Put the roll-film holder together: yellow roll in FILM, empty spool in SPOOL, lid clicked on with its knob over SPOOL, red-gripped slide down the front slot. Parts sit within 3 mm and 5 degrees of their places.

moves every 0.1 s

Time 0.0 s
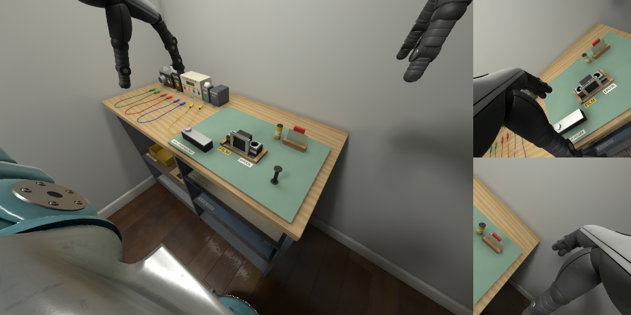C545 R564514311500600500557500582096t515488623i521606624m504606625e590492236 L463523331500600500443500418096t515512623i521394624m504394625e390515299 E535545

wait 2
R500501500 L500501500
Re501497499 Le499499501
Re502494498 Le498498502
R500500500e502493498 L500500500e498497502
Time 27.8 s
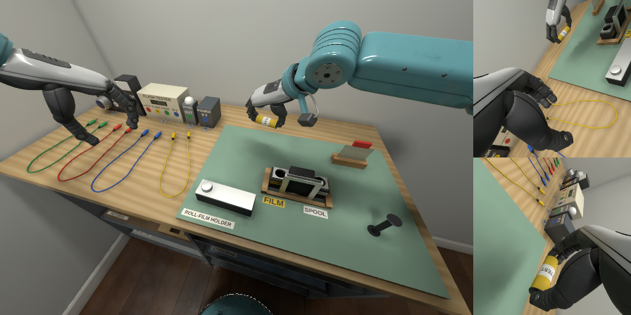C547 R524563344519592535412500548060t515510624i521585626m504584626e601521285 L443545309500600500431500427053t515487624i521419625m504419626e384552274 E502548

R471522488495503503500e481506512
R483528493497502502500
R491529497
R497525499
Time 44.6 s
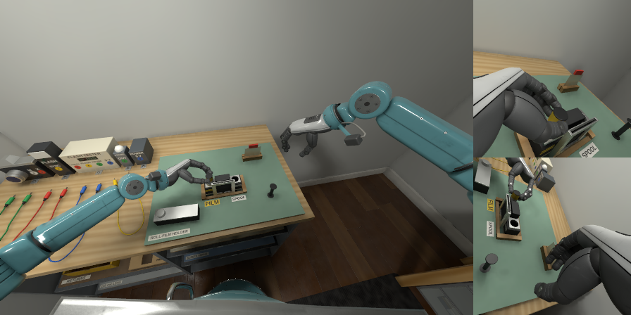C547 R549588338500600500415500552034t515522624i521572625m504571625e617556275 L477613331589544491492496400018t516471624i521438626m504438625e388586253 E502548

L500514500
L499508500
L499503500
hold
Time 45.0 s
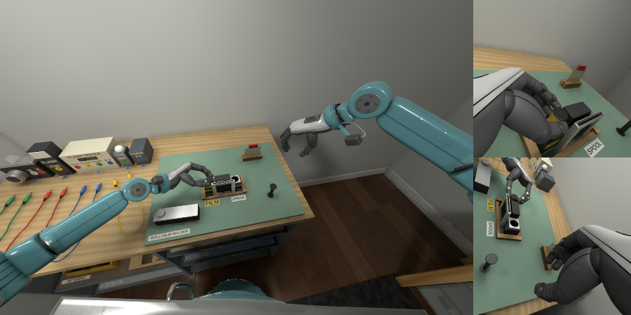C547 R549588338500600500415500552034t515522624i521572625m504571625e617555275 L476618331589544491492496400018t516471624i521438626m504438625e390587253 E502548

L500501500
hold
hold
R496505495500501500500 Lt501488497i499509497m500503499
R491511490500502500500 Lt500496499i500503499m500501500
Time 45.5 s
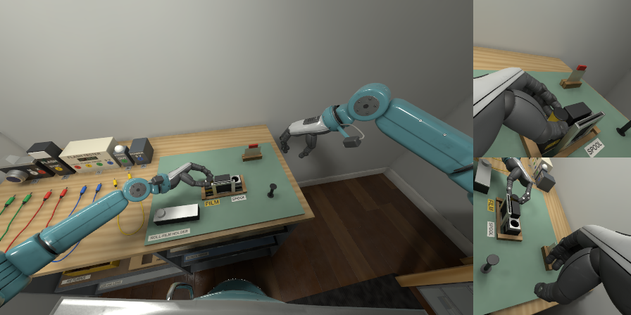C547 R548590337500600500415500553034t515522624i521572625m504571625e617556275 L476618331589544491492496400018t516472624i521438626m504438625e390587253 E502548

R484517484500504500500 Lt500501500i500499500m500499500
R479522479500506500500 L500499500t500501500m500498500
R476525476500506500500 L499491500499500501500t500501500i500498500m500497500
R477527476500506500500 L497481499500501502500t500502500i500497500m500497500
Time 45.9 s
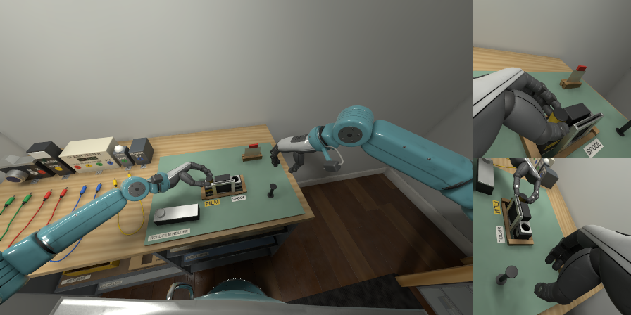C547 R539599328500600500420500560035t515522624i521572625m504571625e617560273 L476615331589545491492495400023t515474624i521436626m504436625e389587253 E502548

R481526480500505500500 L488473497501505509500t500505500i500492500m500494500
R487524486500504500500 L478471494503509517500t500510500i500487500m500489501
R493519493 L470473491504512522500t500513500i500485500m500485501
R497514497 L467477489505514524500t500510500
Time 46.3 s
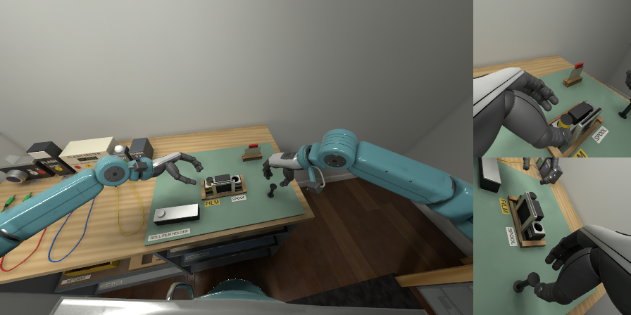C547 R535608323500600500423500564035t515522624i521572625m504571625e616566272 L466605327573566483480496402047t515485624i521422626m504423626e381575255 E502548

R500507500 L466479489507515525500t500505500
L466480489508515525500
R500500500 L466480488509514524500
L467480487511514524500
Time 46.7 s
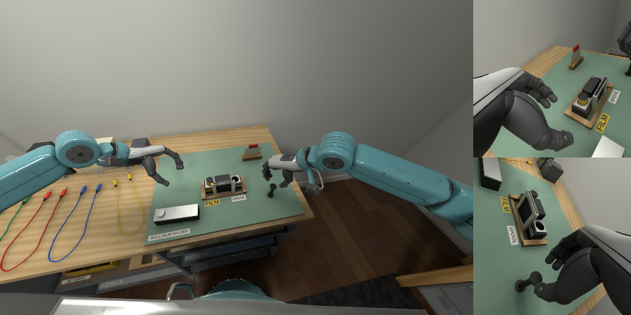C547 R535609323500600500423500564035t515522624i521572625m504571625e615567271 L450598322541589481461498408053t515488624i521419626m504419626e374562255 E502548

L467481487512515523500
L467482487512515522500
L471484488512513519500
L476486490511510515500
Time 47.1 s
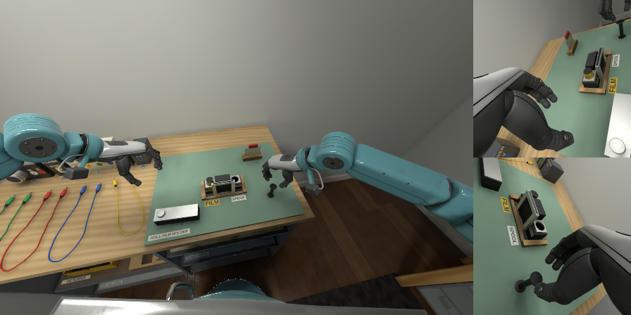C547 R535609323500600500423500563035t515522624i521572625m504571625e615567271 L436591318509599494444500417053t515488624i521419626m504419626e369549249 E502548

L482491493508507511500
L488494495505505507500
L494497498502503504500
hold
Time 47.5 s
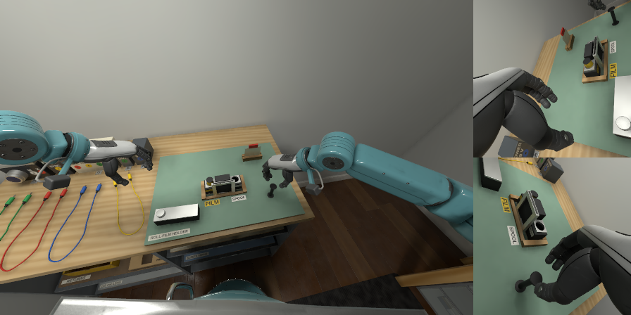C547 R535609323500600500423500563035t515522624i521572625m504571625e615567271 L431588316499600500439500421053t515488624i521419626m504419626e367543244 E502548

L500500500500500500500
hold
hold
R500508500
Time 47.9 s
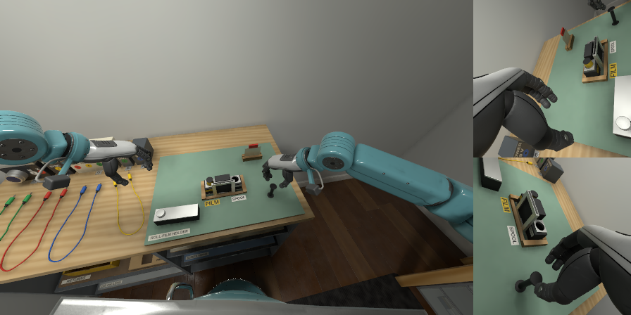C547 R535609323500600500423500563035t515522624i521572625m504571625e615567271 L431588316500600500439500421053t515488624i521419626m504419626e367543244 E502548

R500515501500500501500
R501520500
R501521500
R500519500
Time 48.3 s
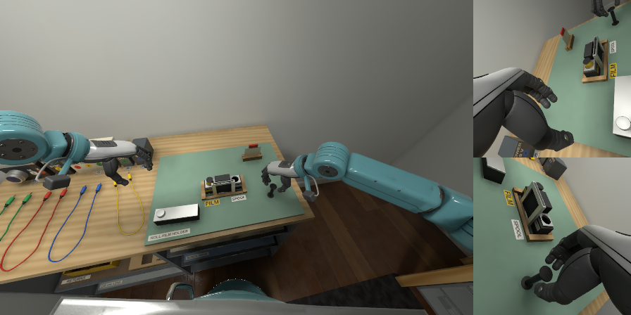C547 R535618323499600500423500563035t515522624i521572625m504571625e615570270 L431588316500600500439500421053t515488624i521419626m504419626e367543244 E502548

R500514500
R500507500
R500502500
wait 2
R500500500t500504500i500496500m500496500
hold
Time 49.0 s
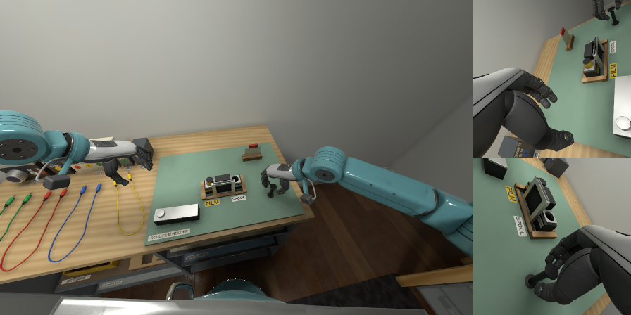C547 R535621323499600500423499563033t515523624i521571625m504571625e615571269 L431589316500600500439500421053t515488624i521419626m504419626e367543244 E502548

Rt500504500i500496500m500496500
Rt500504500i500496500m500496500
Ri500496500m500496500
Rt500503500i500496500m500496500
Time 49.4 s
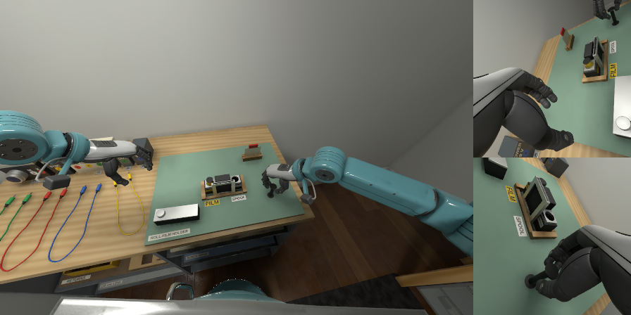C547 R535621323499600500423499563024t515527624i521566625m504566625e615571269 L431589316500600500439500421053t515488624i521419626m504419626e367543244 E502548

Rt500503500i500496500m500496500
Rt500503500i500496500m500496500
Rt500503500i500495500m500495500
Rt500503500i500495500m500495500
